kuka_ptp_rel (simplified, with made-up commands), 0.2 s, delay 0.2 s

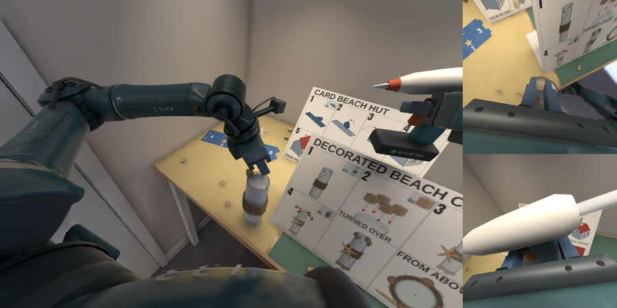R joints 61 43 -40 125 38 -81 -136, 538 -155 391, 87 24 -43, 26 -96 0, 55. L joints 82 50 -79 124 -101 74 22, 418 103 228, 25 -34 -91, -79 -61 0, 15. Torso joints 472. Base. Camera 104 36 565, 65 32 -69, 44 -90 0

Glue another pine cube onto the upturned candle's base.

R: GRIP(52.6)
L: PTP_REL {A1 -0.51, A2 0.19, A3 -0.25, A4 0.04, A5 -0.55, A6 -0.40, A7 -0.14}
L: GRIP(11.8)
